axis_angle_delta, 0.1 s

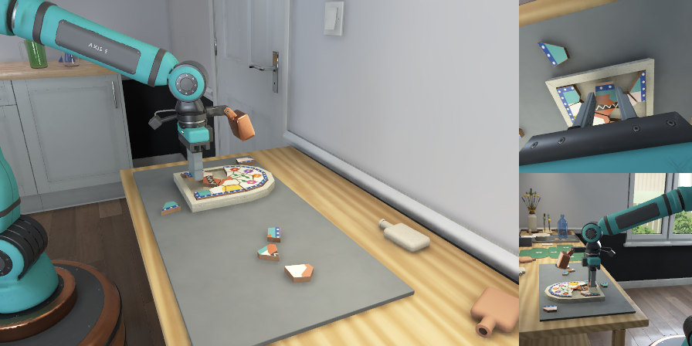R 407 -355 842, 0 0 -100, 40 92 0, 36. Camera -158 -1074 1204, 69 62 -38, 67 -75 0

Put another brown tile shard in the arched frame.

position: 0.0 0.4 -0.2; rotation: -0.01 -0.02 1.00 2.0; gripper: 3.2
